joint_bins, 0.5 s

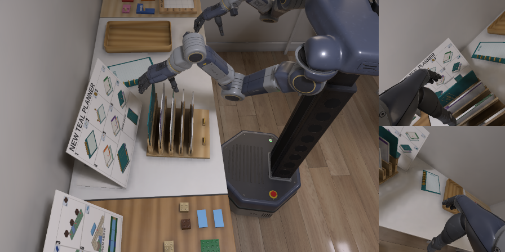R joints 75 45 -76 133 36 -97 32, 393 -237 223, 0 0 -100, 100 0 0, 96, tips 15 -12 123, 21 106 124, 4 106 125, -13 107 122, -28 104 102. L joints -25 50 31 101 -22 -106 -17, 544 181 284, 0 0 -100, -100 0 0, 96, tips 15 12 123, 21 -106 124, 4 -106 125, -13 -107 122, -28 -104 102. Torso joints 596. Base. Camera 393 878 1075, 3 -57 -82, -99 -11 4

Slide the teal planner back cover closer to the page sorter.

127 128 128 128 128 128 129 255 128 128 128 128 128 128 128 128 128 128 128 128 128 128 128 128 128 128 128 128 128 128 255 128 128 128 128 128 128 128 128 128 128 128 128 128 128 128 123 128 128 128
